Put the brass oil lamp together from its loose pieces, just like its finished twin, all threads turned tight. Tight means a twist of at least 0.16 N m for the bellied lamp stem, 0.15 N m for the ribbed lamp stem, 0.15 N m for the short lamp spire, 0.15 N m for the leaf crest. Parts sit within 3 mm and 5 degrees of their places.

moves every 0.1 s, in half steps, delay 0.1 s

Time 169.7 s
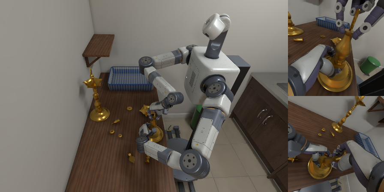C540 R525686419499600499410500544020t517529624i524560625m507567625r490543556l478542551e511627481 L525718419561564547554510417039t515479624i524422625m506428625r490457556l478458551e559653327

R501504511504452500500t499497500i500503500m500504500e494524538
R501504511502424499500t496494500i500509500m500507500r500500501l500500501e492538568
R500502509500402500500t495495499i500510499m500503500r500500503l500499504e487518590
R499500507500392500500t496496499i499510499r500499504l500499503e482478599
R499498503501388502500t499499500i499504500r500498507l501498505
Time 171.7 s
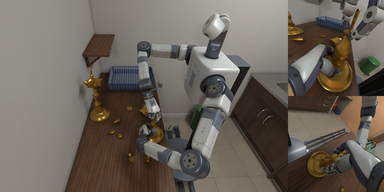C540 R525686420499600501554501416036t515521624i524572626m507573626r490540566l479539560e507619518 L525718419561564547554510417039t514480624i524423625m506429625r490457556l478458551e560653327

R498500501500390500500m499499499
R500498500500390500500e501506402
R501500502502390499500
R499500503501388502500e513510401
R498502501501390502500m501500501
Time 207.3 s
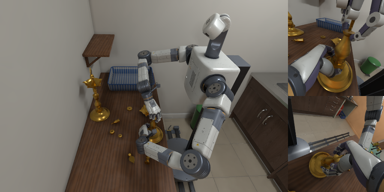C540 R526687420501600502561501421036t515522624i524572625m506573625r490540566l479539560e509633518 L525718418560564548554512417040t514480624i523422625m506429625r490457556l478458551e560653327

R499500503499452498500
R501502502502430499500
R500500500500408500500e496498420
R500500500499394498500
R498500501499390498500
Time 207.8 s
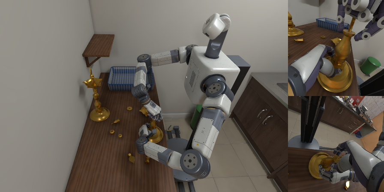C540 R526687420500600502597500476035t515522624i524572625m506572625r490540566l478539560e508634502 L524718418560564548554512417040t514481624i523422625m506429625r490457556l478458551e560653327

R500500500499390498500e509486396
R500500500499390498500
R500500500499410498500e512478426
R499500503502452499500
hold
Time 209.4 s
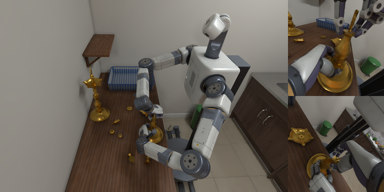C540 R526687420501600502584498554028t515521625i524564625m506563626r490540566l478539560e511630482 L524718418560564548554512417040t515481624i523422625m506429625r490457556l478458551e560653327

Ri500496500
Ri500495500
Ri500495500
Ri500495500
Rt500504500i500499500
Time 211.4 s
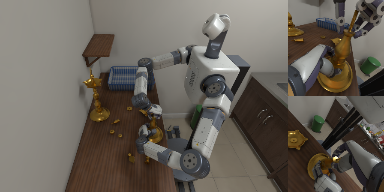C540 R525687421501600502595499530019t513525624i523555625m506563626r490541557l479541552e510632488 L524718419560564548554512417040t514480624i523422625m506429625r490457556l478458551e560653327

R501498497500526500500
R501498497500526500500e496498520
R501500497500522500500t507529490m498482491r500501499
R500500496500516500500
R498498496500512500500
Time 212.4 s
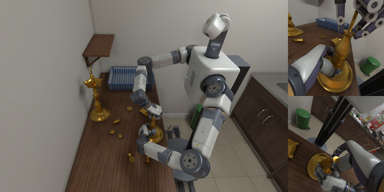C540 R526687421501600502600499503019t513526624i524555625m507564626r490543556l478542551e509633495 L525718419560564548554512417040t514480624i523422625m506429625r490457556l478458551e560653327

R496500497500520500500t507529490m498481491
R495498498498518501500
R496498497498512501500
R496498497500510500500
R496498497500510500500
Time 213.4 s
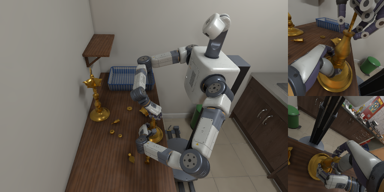C540 R526687421501600502599499483018t513526624i524554624m506564626r490543556l478542551e509635500 L525718419561564548554512416040t514480624i523422625m506429625r490457556l478458551e560653327

R499500498500500500500 L500500500500500500500
hold
Rt502526491i498489496m500478490
Rt495520492i498490496m500483493
Ri498490496
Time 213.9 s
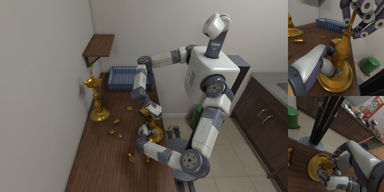C540 R527687421502600502599499484000t525540621i523550623m509558624r490543556l478542551e509635500 L524718419560563548553513416040t514480624i523422625m506429625r490457556l478458551e560653328

R498500501500500500500t494517493i497489496m496485494
hold
R496500497t495518492i497488495m499484493
Rt495519492i498486494m498483492 Lt507468490
hold
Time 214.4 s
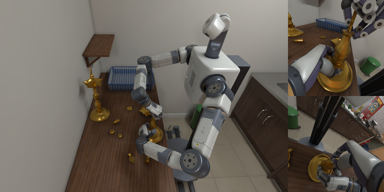C540 R528687421502600502599499484000t524541621i521550624m507557625r490543556l478542551e509635500 L524718419560564548554513417040t514480624i523422625m506429625r490457556l478458551e560653327

Rt496515494i499488495m500487493r500500501
Rt494500500i501501499m504500498r500500503l501498502
Rt492483503i502515501m503512501r500498508l500499505
Rt492477503i503519501m501518501r500499506l500498505
Rt490473504m501518502
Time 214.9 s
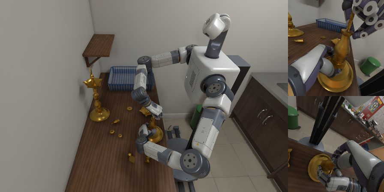C540 R528687422502600502599498484008t523541621i523563626m505563625r490541562l478540555e509635500 L524718419560564549554513417040t515480624i523422625m506429625r490457556l478458551e560653327

Rt489472504i501509500m501510501r500500502l500500502 L503504501
Rt488477501m501503500r500500502l501500502
Rt496495500r500500502
Rt501505500i500500499m500499500l501500502
Rt503509500r500499501
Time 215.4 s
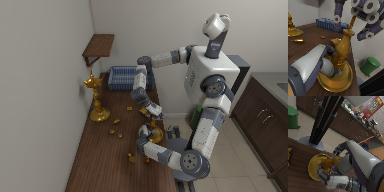C540 R527687421502600502599499484042t512515624i524572626m506572625r490541565l479539558e509635500 L525718418560563549553513417040t515480624i523422625m506429625r490457556l478458551e560654327

Rt503507500
Rr500499501
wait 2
R498500501
R496500500
R495498498
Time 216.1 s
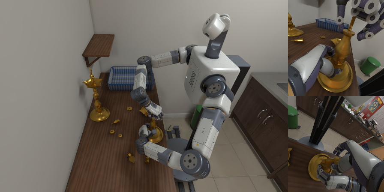C540 R527687421502600502599499484035t515522624i524572625m506572625r490540566l479540559e509635500 L525718418560563549553513416040t515480624i523422625m506429625r490457556l478458551e560654327

R496498495 Lt505468491
R496498495
R496498495
hold
R499500498
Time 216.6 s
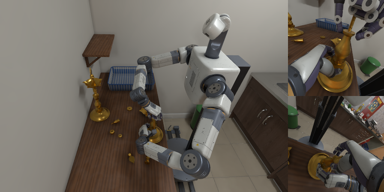C540 R525687420502600502599499484035t515522624i524572625m506572625r490540566l479540559e509635499 L525718418560563549553513417040t515481624i523422625m506429625r490457556l478458551e560653327

R499500498
hold
hold
hold
R499500498t500504500i500496500m500495500
R500500496
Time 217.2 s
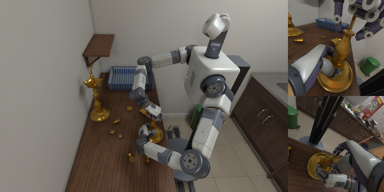C540 R525687419502600502599499484034t515522624i524571625m506571626r490540566l479540559e509635498 L524718418560563548553513416040t515481624i523422625m506429625r490457556l478458551e560653327

Ri500496500m500495500
Rt500503500i500496500m500495500
R500500500t500503500i500496500m500495500
R500500500500502500500t500499500i500496500m500494499
R500500500500510500500t500504499i499498499m500497498
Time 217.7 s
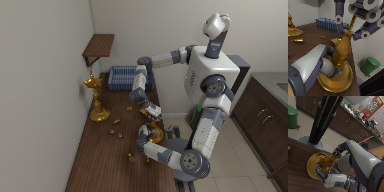C540 R526687418502600502599499483025t515525624i524566625m506564626r490540566l479540559e509635497 L525718418560563548553513416040t515481624i523422625m506429625r490457556l478458551e560653327

R498500501500520500500t501516496i499494498m500493497r500500498l500500499
R496500502500524500500t503528491i498489497m499489495r500500497l500500497
R498500501499524503500t503529490i498487496m499486494
R500500500499526503500t504529490i498486496m499485494r500500497
R500500500500526500500r500500497l501501498
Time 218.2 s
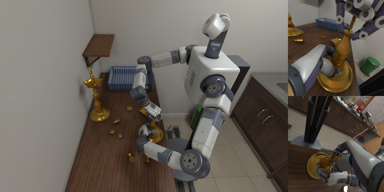C540 R525687418501600502593500464021t513528624i524565625m506563625r490540563l478540556e509636503 L524718419560563548553513416040t514481624i523422625m506429625r490457556l478458551e560653327

R500500500500526500500l501501498e499496525
R500500500500524500500r500500497l501501498
R500500500500524500500t507529489l500500498
R500500500500526500500r500501497l500500498
R500500500500526500500
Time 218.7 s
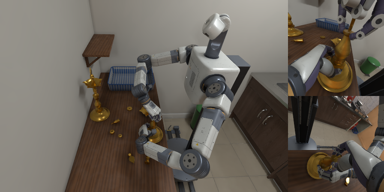C540 R525687419501600502583500444021t512528624i525564625m506563625r490540559l479541553e509636509 L524718419561563548553513416040t514480624i523422625m506429625r490457556l478458551e560654328

R500500500500524500500t508529489i497486495r500501498l500501498
R502500499500518500500
R502500499500512500500
R502500499500510500500t511529489r500501499
R502500499501510502500
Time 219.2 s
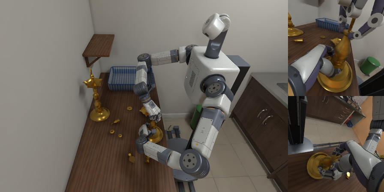C540 R525687419502600502574500433020t510528624i525563625m506563625r490541557l478542551e509636512 L524718419561563548553513416040t514480624i523422625m506429625r490457556l478458551e560654328

R502500499501510502500t513529489r499501499
R502500499500508500500
R502500499500508500500
R500500500500500500500t514529489i496486495r500501499 L500500500500500500500
hold
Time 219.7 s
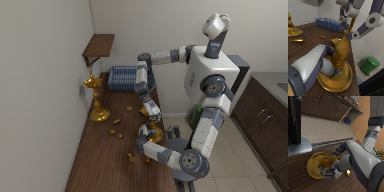C540 R525687419501600502570500428020t510528624i525563625m506562625r490542556l478542551e509635514 L524718419561563548553512416040t514480624i523422625m506429625r490457556l478458551e559653328

hold
Rt515530488r500501500
hold
Rt512523493i497489497m500490496 Lt505476494i500511498m499512496
Rt504508498i499496499m500497499 Lt502492499i500504500m500504499
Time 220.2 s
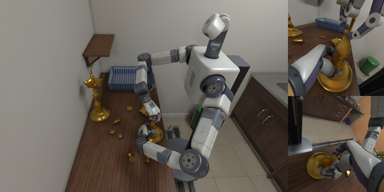C540 R525687419501600502571500430020t511528624i524564625m506562625r490543556l478542551e509635513 L524718419561563548552513416040t514480624i523422625m506429625r490457556l478458551e559654328

R503500501t500499500i500501500m500501500r500499500 Lt500501500i500499500m500499500
Rt500497500i500503500m500503500 Lt500503500i500497500m500497500
Rt500496500i500505500m500505500 Lt500505500i500495500m500495500
Rt503486500i500516500m500518500r500499502l500499501 Lt501512500i500488500m500485500r500502504l501502502
Rt505485500i500513500m500515500r500498506l501498505 Lt502512500i500493500m500488500r500501503l500501503
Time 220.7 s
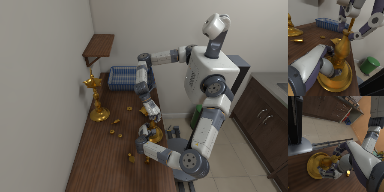C540 R525687419501600502571500430029t510523624i524568625m506567625r490542556l478542551e509635513 L524718419561563548553513416049t513484624i524417625m506424626r490457556l478458551e559654328

Rt504491500r500500505l500499504 Lt502507500i500499500m500492500r500502507l501502506
Rt502498500m500502500r500499504l500499503 Lt501501500i500504500m500499500r500500504l500501503
Rt501502500i499500500r500500502l500500502 Lt500498500r500501503l500500502
Rr500500502 Lr500500502l500500502
Rr500500502l501500502
Rr500500502 Lr500500502
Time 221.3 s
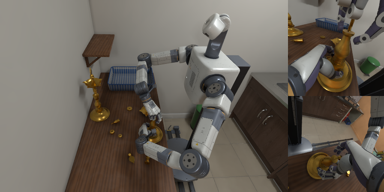C540 R525687419501600502571500429051t515514624i523579625m506580625r490541563l479540557e509636513 L524718419561563548553512416062t515492624i524415625m506415626r490459564l478460558e559654328

Rr500500502l500500502 Lr500500502l501500501
Rr500500502 Ll501500501
L499500498r500501501
L496498497r500501501l500500501
R500496500l501499501 L488496493
R500490500 L481492487
R499474498 L472486482
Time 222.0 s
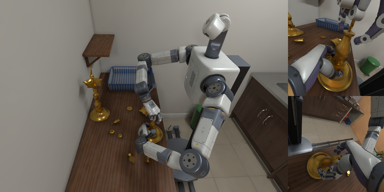C540 R525686419501600502571500429051t515514624i523579625m506580625r490541566l479539559e509635513 L523718418561563548553512416062t515492624i524415625m506415626r490460566l479460559e559653328

R499458498 L467476478
R497442499 L464466475
R489438501500504500500 L465454472498500501500
R464452499500518500500e494466511 L465450459496502506500
R438474500501534502500 L464448442492502515500
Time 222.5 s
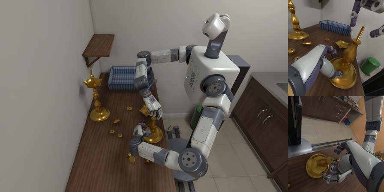C540 R523674418501600502569500428051t515514624i523579625m506580625r490541566l479539560e508628514 L514709411560564547553512416062t515492624i524415625m506415626r490460566l478460559e557648326

R412508501501550502500 L464450418485502525500
R399536501501562502500 L467454403481504529500
R392560505500568500500 L469454391478506533500
R393568504501568502500e505514515 L468456389477506535500
R395572503501566502500e504516505 L468458389478504537500
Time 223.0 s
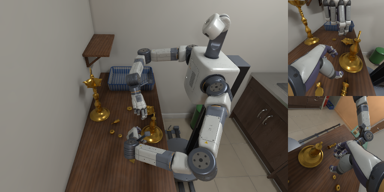C540 R499680419502600502526501403051t515514624i523579625m506580625r490541566l479539560e509630520 L504697387543583534547511413062t515492624i524415625m506415626r490460566l478460559e564635317

R395572503502566504500e504514498 L470458388478504537500
R395574503501568502500e502520486 L469456387477506535500
R395572503499568503500e500518476 L468458389477506535500
R395574503500568504500e502524466 L468460394477504535500
R399572501502564504500e503528454 L472464403480504532500
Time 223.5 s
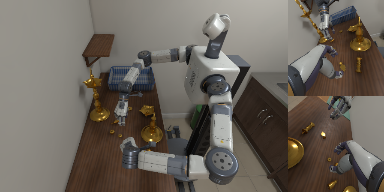C540 R474697420502600502472502404051t515514624i523579625m506580625r490541566l479539560e509633517 L496688360517597516541508409062t515492624i524415625m506415626r490460566l478460559e572627313

R417570502502554504500 L481474427484504523500
R436566501502542504500 L487484453489502514500
R462558500501526502500 L494494478494500507500
R482548500 L497498495
R496530500
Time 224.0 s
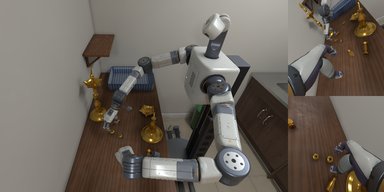C540 R455715421502600502433503425051t515514624i523579625m506580625r490541566l479539560e511642505 L490682342498600504538504407062t515492624i524415625m506415626r490460566l478460559e577623311

R500516500
R502506499 L500500500
hold
R502500499500502500500
R500500500
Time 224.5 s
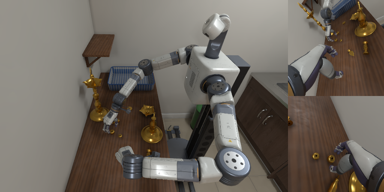C540 R454718421501600502433502425051t515514624i523579625m506580625r490541566l479539560e511644504 L490682343498600504538504407062t515492624i524415625m506415626r490460566l478460559e577623311

hold
hold
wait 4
R502498499
hold
R500500500
